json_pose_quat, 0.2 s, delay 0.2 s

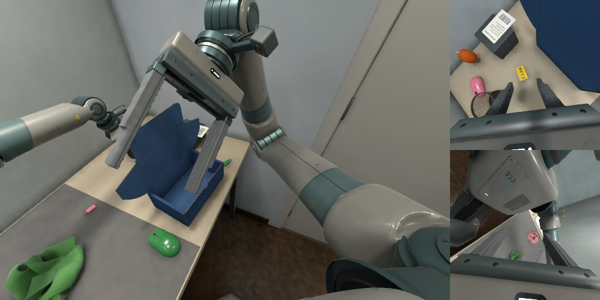R 303 5 503, -61 61 -51, 7 68 73, 101. L 774 114 154, 17 -36 -92, -98 -18 -11, 65. Base. Camera 135 -26 694, 67 -23 -71, -33 -94 0
{"right": {"position": [0.303, 0.005, 0.503], "rotation": [0.310, 0.098, -0.864, -0.386], "gripper": 0.101}, "left": {"position": [0.774, 0.114, 0.154], "rotation": [0.084, 0.744, -0.636, 0.188], "gripper": 0.065}, "base": [0.000, 0.000, 0.000]}

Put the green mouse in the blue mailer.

{"right": {"position": [0.327, 0.039, 0.395], "rotation": [0.166, 0.169, -0.912, -0.334]}, "left": {"position": [0.795, 0.105, 0.102], "rotation": [0.117, 0.806, -0.544, 0.201]}}
